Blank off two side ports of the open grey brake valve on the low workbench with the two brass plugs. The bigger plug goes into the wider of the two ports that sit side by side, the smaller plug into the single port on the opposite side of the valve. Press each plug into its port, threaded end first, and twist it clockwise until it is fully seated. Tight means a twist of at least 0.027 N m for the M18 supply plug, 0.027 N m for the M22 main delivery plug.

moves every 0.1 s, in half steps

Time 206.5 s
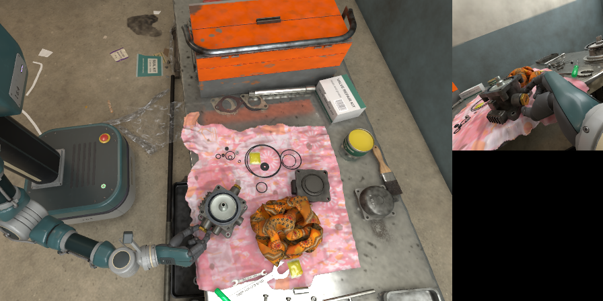C566 R483707278563533571578466447017t511525625i519570626m507544575r490541567l479540560e357700283

Rt504507500i495496500
Rt501506500i497495500
Rt501503500
Rt501505498i501494498m500500499r500500499l500500499
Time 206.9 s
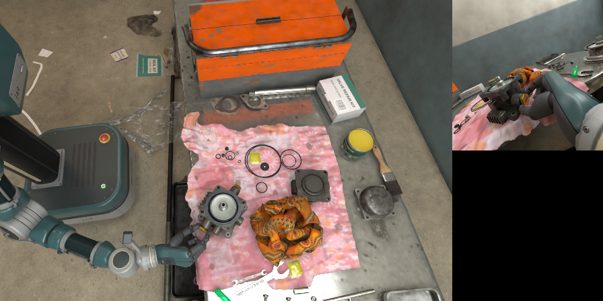C566 R483706278563533571578466447015t514526625i515568626m507544574r490540566l478539560e357700283

R500500502m500500497r500500497l500500497
hold
Rt500505499m500500497r500500497l501500497
Rm500500497l501501498
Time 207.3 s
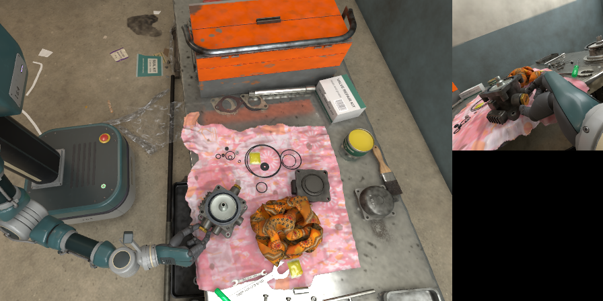C566 R483707278563533571578466447015t515526624i515568625m507544571r490540563l479539557e357700283

hold
Rr500501498
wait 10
Rt500501500i500499500m500500501r500500501l500500501
Rt500496500i500504500m500500503r500500502l500500502
Rt498496500i502505500r500500503
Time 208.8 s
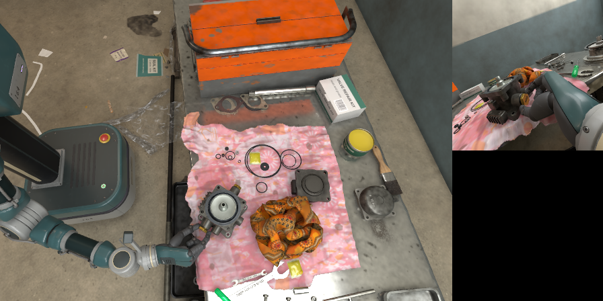C566 R483707278563533571578466447016t514525624i515569625m507544570r491541562l479540556e357700283

Rt492498500i508502500m500500503r500500503l500500502
Rt486503500i514497500l500500502
Rt484508500i515493500m500501502r500500502
Rt490509500i510492500m500501502l501500502
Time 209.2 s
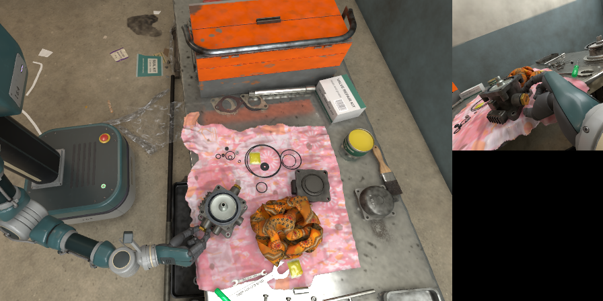C566 R483707278563533571578466447015t500526625i530568626m507544573r491541565l479540559e357700283

Rt496508499i502493499
Rt502508499i497493499r500500501
Rt504507499i495493499m500500501
Rt505503500i495495499r500500501
